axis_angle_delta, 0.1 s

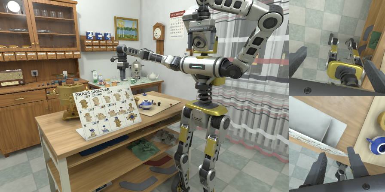R 406 -426 312, 0 0 -100, -75 -66 0, 40. L 307 148 528, 0 0 -100, 0 -100 0, 110. Base. Camera 1057 661 524, -59 -76 -27, -79 62 -1

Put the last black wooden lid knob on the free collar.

right position: 0.0 0.0 0.0
base: -6.5 0.0 0.0
